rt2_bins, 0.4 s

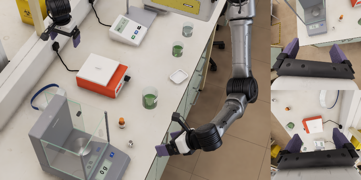R 375 -357 1327, 0 0 -100, 0 -100 0, 94. L 617 183 1242, 8 -76 -64, -90 22 -37, 94. Base. Camera 1346 385 2527, -56 -25 -79, -40 92 0

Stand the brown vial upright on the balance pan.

0 128 128 128 128 128 128 0 128 128 128 128 128 128 0 139 128 121
